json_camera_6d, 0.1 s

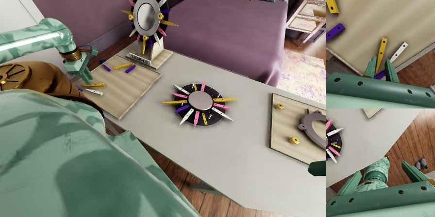R 281 129 154, 0 54 84, 67 62 -40, 110. L -362 -142 573, 0 55 84, 6 83 -55, 24. Base. Head 48 57. Camera 455, 0 -54 -84
{"right": {"position": [0.281, 0.129, 0.154], "rotation": [0.741, -0.563, 0.366, 0.671, 0.622, -0.404], "gripper": 0.110}, "left": {"position": [-0.362, -0.142, 0.573], "rotation": [0.998, -0.046, 0.034, 0.057, 0.835, -0.548], "gripper": 0.024}, "base": [0.000, 0.000, 0.000], "head": [0.835, 0.996]}

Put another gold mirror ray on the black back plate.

{"right": {"position": [0.281, 0.129, 0.154], "rotation": [0.741, -0.563, 0.366, 0.671, 0.622, -0.404], "gripper": 0.110}, "left": {"position": [-0.357, -0.137, 0.582], "rotation": [0.998, -0.046, 0.034, 0.057, 0.839, -0.541], "gripper": 0.024}, "base": [0.000, 0.000, 0.000], "head": [0.835, 0.996]}
